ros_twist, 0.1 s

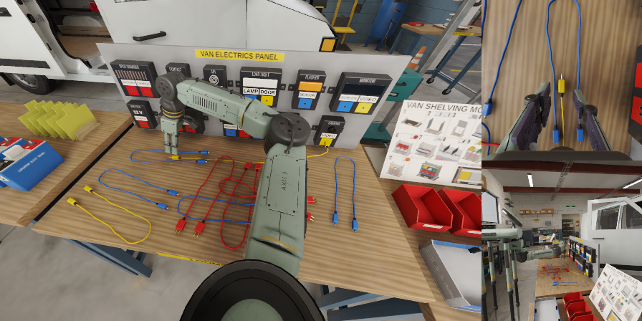R 715 346 76, -1 25 -97, 100 5 0, 36. Base. Head 8 46. Camera 236 12 531, 69 10 -72, 15 -99 0

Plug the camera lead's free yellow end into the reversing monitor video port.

twist: {linear: {x: -0.001, y: -0.005, z: -0.082}, angular: {x: 0.08, y: 0.02, z: 0.02}}
gripper: {position: 0.043}
cmd_vel: {linear: {x: 0.000, y: 0.000}, angular: {z: 0.00}}
head: {pan: 0.00, tilt: 0.00}
